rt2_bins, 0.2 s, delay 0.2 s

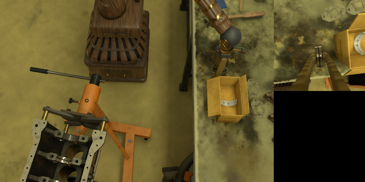R 629 678 27, 0 0 -100, 100 0 0, 34. Camera 1446 345 1508, -41 -7 -91, -6 100 -4

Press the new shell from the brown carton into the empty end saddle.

0 129 129 157 128 128 128 194
